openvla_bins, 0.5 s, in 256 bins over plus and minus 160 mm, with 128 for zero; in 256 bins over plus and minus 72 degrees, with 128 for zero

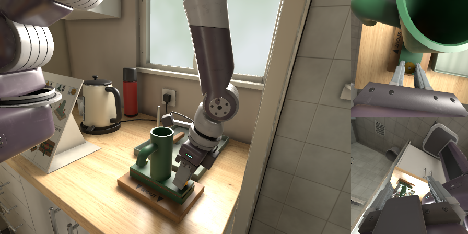R -212 56 -36, 20 73 65, -97 22 5, 94. L 18 153 463, -31 82 48, 51 -28 81, 27. Base. Camera 375, 6 -94 -35

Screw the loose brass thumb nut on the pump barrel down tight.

128 128 128 128 128 128 255 127 128 125 124 212 159 52 128 128 128
